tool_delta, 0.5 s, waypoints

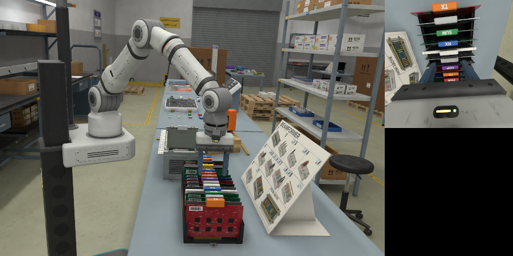R 80 382 929, 0 100 1, -100 0 -5, 64. Base. Camera 549, 1 26 97, 100 -5 0

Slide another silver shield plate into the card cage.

R500503538500500500500 B500500500
